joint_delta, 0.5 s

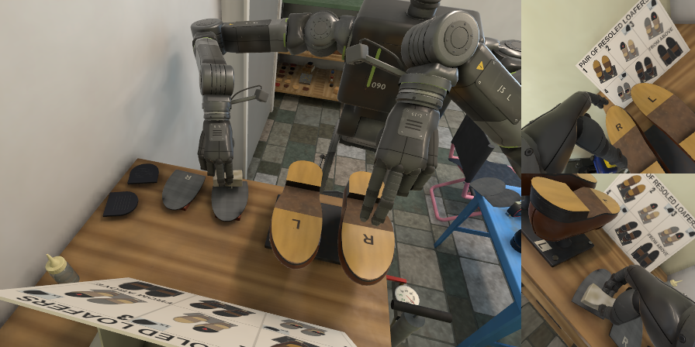R joints 42 80 -35 119 75 -58 13, 444 -332 59, 0 0 -100, 91 41 0, 17, tips 15 29 125, 24 61 125, 7 61 126, -10 41 64, -21 39 58. L joints 91 7 -56 91 45 -111 63, 530 -20 231, 0 0 -100, -100 0 0, 96, tips 15 12 123, 23 -106 124, 6 -106 125, -10 -40 66, -21 -39 60. Torso joints 224. Base. Camera 907 -87 578, -68 -23 -70, -36 93 4

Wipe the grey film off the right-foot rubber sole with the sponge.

R493502498499501509493485t500504500i500497500m500497499r500500501l500500500 Lt500500500i500500500m500500500r500500500l500500501 B500500500
